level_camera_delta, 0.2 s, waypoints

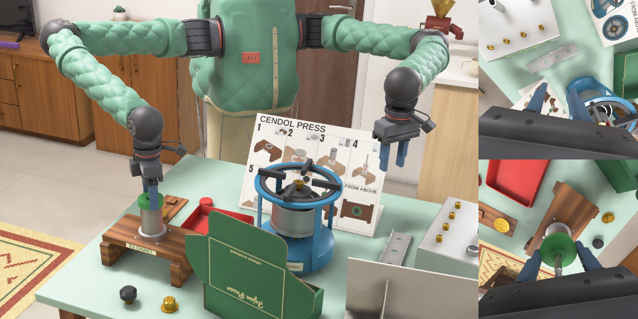R -217 793 1329, 0 100 0, 35 0 -94, 64. L 392 691 1339, 0 100 0, -89 0 -46, 42. Base. Camera 992, 1 45 89, 100 -1 0

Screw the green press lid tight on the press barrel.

R500503500501510500490 L500500500499500501500 B500500501
